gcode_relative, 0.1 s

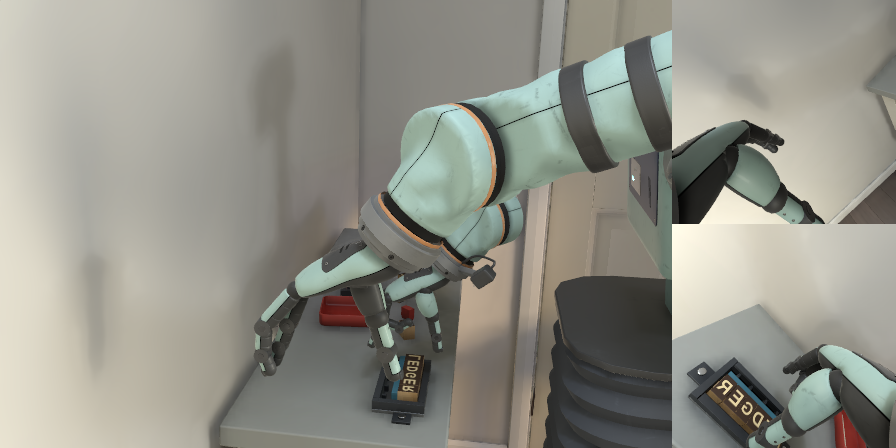R 380 61 73, 0 0 -100, 100 1 0, 52, tips 12 -4 105, 15 84 106, 5 37 75. L 401 450 233, 0 0 -100, -100 0 0, 81, tips 13 10 103, 18 -89 104, 3 -90 105. Base. Camera 291 988 513, 19 -94 -28, -98 -20 0

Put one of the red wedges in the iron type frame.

T1 G91 G1 X0.0 Y0.0 Z0.0 A0.0 B0.0 C0.0 S59.0
T1 M100 (middle) -0.2 0.0 -1.7
